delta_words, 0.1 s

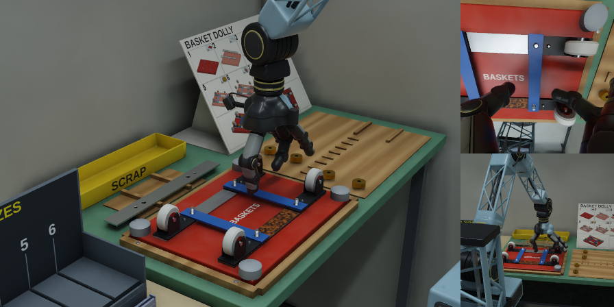R 81 614 1293, 1 100 0, 57 -1 82, 65, tips 0 -54 176, 30 125 157, 0 35 163, -30 124 157. Base. Camera 695, 0 40 91, 100 -1 0

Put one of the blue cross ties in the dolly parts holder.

R left 3 down 19 tipaway 0 close 12t500511491i500501500m500497498r500500500 B500500500
